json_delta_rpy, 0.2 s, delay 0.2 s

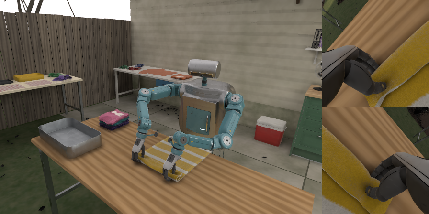R 620 -117 820, -23 -1 -97, 97 5 -23, 23, tips 15 30 123, 21 67 124, 4 69 125. L 621 123 821, -23 0 -97, -97 3 23, 32, tips 15 -24 124, 21 -71 126, 4 -71 126. Base. Camera 1403 690 1576, -72 -60 -34, -64 76 2

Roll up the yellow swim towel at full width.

{"right": {"position": {"x": -2.2, "y": -0.4, "z": 1.3}, "rotation": {"roll": -0.1, "pitch": -1.1, "yaw": 0.0}, "grip": 0.00, "thumb": {"thumb_x": -0.5, "thumb_y": 1.0, "thumb_z": -0.7}, "index": {"index_x": 0.3, "index_y": -1.7, "index_z": -0.2}, "middle": {"middle_x": 0.0, "middle_y": -2.2, "middle_z": -0.7}}, "left": {"position": {"x": -1.6, "y": 0.2, "z": 0.8}, "rotation": {"roll": 0.3, "pitch": -1.4, "yaw": 0.0}, "grip": 0.00, "thumb": {"thumb_x": 0.0, "thumb_y": -3.7, "thumb_z": -0.3}, "index": {"index_x": 0.0, "index_y": 2.9, "index_z": -0.2}, "middle": {"middle_x": 0.0, "middle_y": 1.7, "middle_z": -0.2}}}
